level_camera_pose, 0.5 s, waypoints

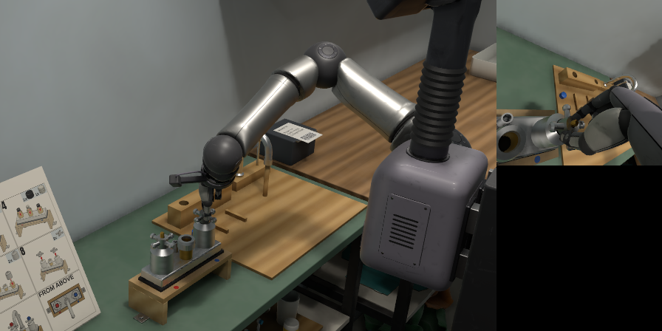R -29 769 1321, 0 100 1, -14 -1 99, 9, tips 13 23 105, 13 53 106, 6 38 53, -9 36 47. Base. Camera 928, 3 45 89, 100 -7 0
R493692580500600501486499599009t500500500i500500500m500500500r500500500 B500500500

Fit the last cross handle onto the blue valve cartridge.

R493693580500600501486499599018t500494500i500507500m500500501r500500502
